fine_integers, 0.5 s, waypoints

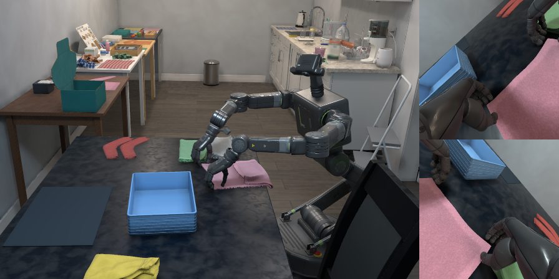R 676 31 780, -7 0 -100, 96 25 -7, 29, tips 15 25 124, 21 69 125, 4 69 125, -13 69 121, -28 71 109. L 676 263 781, -7 0 -100, -96 26 6, 28, tips 15 -25 124, 21 -68 125, 4 -68 125, -13 -69 122, -28 -71 109. Base. Camera 1158 1804 1632, -26 -89 -37, -96 27 2
67631,3140,78021,-18823,-24414,645,2870,1459,2508,12438,2096,6875,12538,391,6880,12522,-1267,6888,12122,-2765,7103,10946,67612,26311,78101,18752,-24498,-581,2845,1467,-2501,12412,2072,-6845,12509,367,-6847,12515,-1252,-6928,12171,-2769,-7096,10939,0,0,0

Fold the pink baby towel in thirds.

67530,3138,77326,-18825,-24414,644,2080,1559,3008,12388,2096,6675,12538,391,6730,12522,-1267,6388,12122,-2765,6603,10946,67581,26298,77363,18751,-24503,-582,1769,1567,-3603,12212,2072,-6390,12456,367,-6546,12464,-1252,-6328,12171,-2769,-6646,10939,1,3,0
